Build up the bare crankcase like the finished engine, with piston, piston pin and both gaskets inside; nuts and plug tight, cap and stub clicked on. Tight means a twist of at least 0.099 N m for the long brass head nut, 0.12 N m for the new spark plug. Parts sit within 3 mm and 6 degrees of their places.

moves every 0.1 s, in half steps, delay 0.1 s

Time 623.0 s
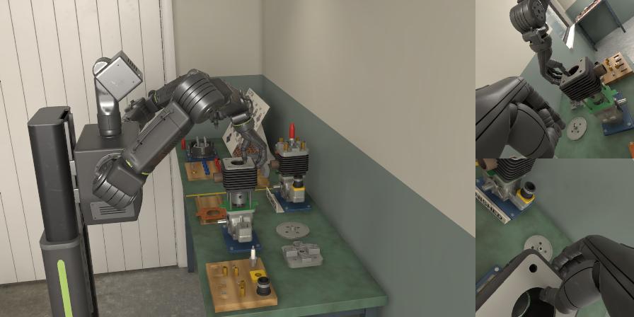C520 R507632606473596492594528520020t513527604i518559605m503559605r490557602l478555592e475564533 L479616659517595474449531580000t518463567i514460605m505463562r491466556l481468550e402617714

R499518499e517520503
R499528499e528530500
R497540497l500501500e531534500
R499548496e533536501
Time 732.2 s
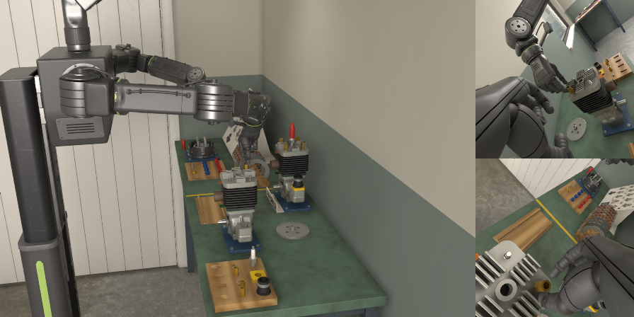C520 R504633614509598480454522586012t512523605i513557605m506537561r492533555l482532550e483569539 L479616658517595474449531580018t514482590i514440591m505464562r492466555l482468550e394565713

R494510497501408501500i500496500e490510561
R496504499500446500500t500505500i500494500e493502541
R497500497500474500500t500500499i501494500
Ri501495500
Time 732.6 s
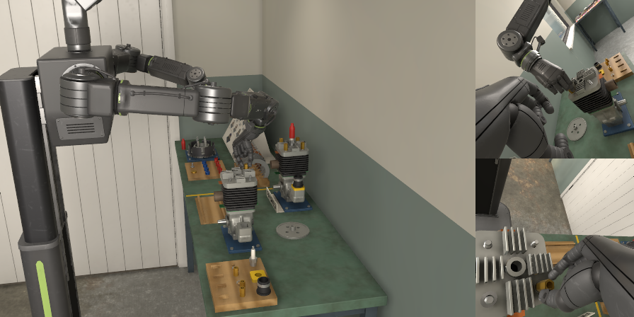C520 R504635614517598488417521552006t513526605i513552606m506537562r492533555l482532550e482570547 L479616658517595474449531580018t514482590i514440591m505464562r492466555l482468550e394565713

Ri501494500
Rt500503500i500496499
R497500497500508500500t501511498i501490496m500500499r500501499l500501499
R500500497500546500500t502517495i503485493m500500497r500500497l500500498
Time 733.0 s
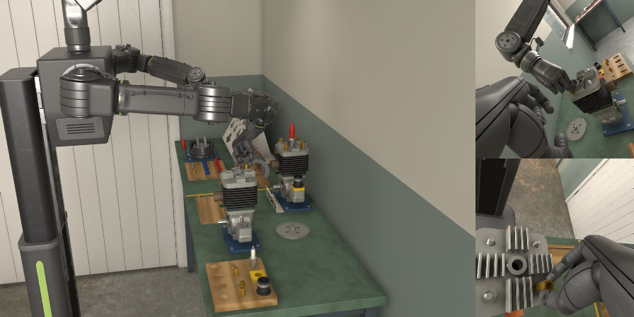C520 R504635614517598488416521551005t513525604i513549606m506537562r492533555l482532550e482570547 L479616658517595474449531580018t514482590i514440591m505464562r492466555l482468550e394565713

R501500499500592500500t502519493i503483492e507486448
R504498499501624499500t502519493m500500497l501500498
R503498497501638499500m500500497r500500498l501500498e508458441
R503498497503640500500t504518494r500500498
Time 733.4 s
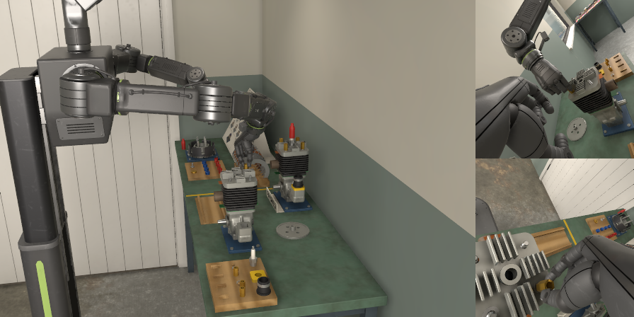C520 R504635614510598481453522586002t511527604i515548605m506537559r492533552l483533548e483566538 L479616658517595474449531580018t514482590i514440591m505464562r492466555l482468550e394565713

R503498497503640500500t505517494m500500497r500500498l500500498e501428476
R504498496504640499500
R503498494504640499500t506517494m500500498r499500498l500500498e497440511
R500498494504638499500t506518494m500500498e499478513
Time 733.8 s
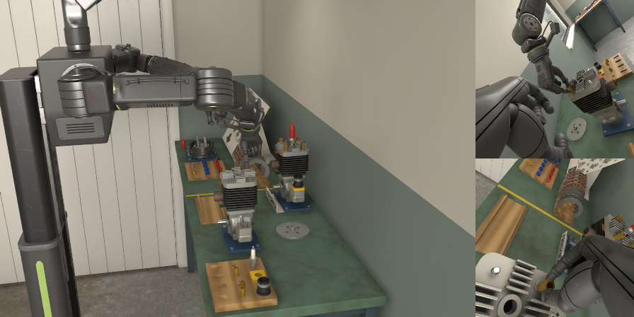C520 R505635614493598480533521592002t511528604i515548605m506537555r492533550l483533546e484554535 L479616658517595474449531580018t514482590i514440591m505464562r492466555l482468550e394565713

R499498493501640499500
R499498493501640499500t507517494m500501498r500501499l500501499
R499498493500640497500
R497498494500640497500e494514562
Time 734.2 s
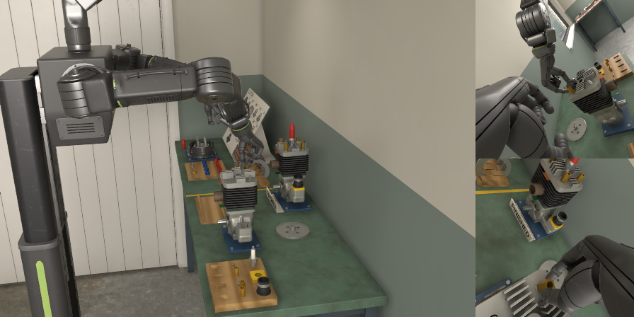C520 R505635613481598493590520538002t512528604i515548605m506537553r492534549l482533544e483555540 L479616658517595474449531580018t514482590i514440591m505464562r492466555l482468550e394565713

R494498494500640497500e489498579
R494500494499640499500e482484592
R496498496497634497500t504513496i501487495r500501499
R494498497499598499500t501505499i500495499
